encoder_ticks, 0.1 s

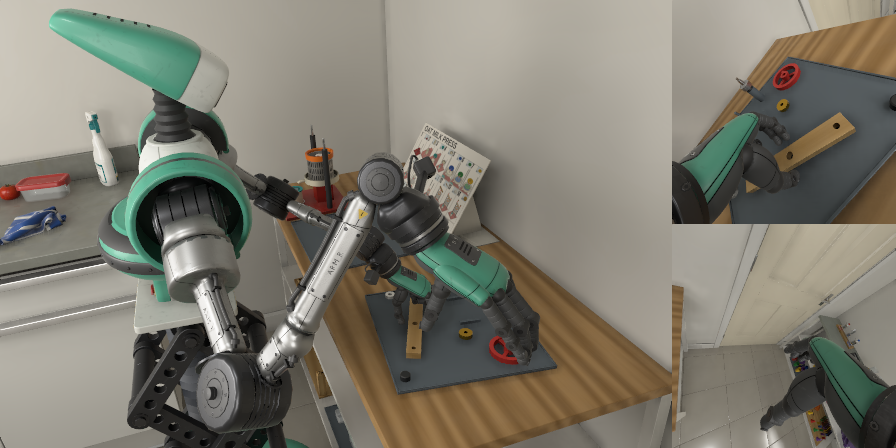R joints 8 58 46 115 44 -115 23, 334 -561 395, -1 0 -100, 77 -64 0, 96, tips 15 -12 123, 21 106 124, 4 106 125, -13 107 122, -28 104 102. L joints 44 19 -72 92 19 -63 47, 462 -59 32, -1 1 -100, -91 42 1, 48, tips 15 -15 125, 24 -78 125, 6 -78 125, -10 -40 66, -21 -39 60. Torso joints 334. Base. Camera 66 -1038 816, 20 87 -44, 96 -26 -8
2137,2709,2576,3354,2545,741,2310,96,15,-12,123,21,106,124,4,106,125,-13,107,122,-28,104,102,2553,2260,1225,3091,2263,1328,2587,48,15,-15,125,24,-78,125,6,-78,125,-10,-40,66,-21,-39,60,334,0,0,2048

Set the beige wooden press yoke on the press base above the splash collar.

2137,2709,2576,3355,2545,741,2310,96,15,-12,123,21,106,124,4,106,125,-13,107,122,-28,104,102,2546,2257,1221,3077,2253,1344,2589,48,15,-15,124,24,-78,125,6,-78,125,-10,-41,66,-21,-39,59,334,0,0,2048
